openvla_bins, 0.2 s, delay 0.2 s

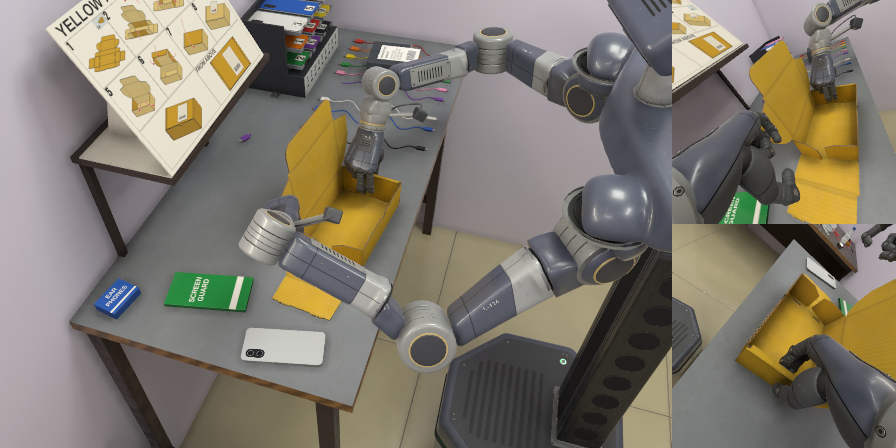R 83 -95 1417, 7 60 80, -38 75 -53, 10, tips 16 36 125, 23 62 124, 6 61 123, -10 43 54, -22 41 51. L -67 20 1141, 22 48 85, 20 83 -52, 25, tips 16 -19 106, 16 -75 108, 7 -44 74, -10 -40 66, -21 -39 60. Base. Camera 1005, -2 -69 -73

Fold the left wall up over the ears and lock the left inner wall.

127 118 112 119 125 131 80 128 128 128 128 127 128 128 127 129 128 128 131 128 128 129 129 144 133 127 137 151 66 128 128 128 128 128 128 128 128 128 128 128 128 128 128 128 128 128 128
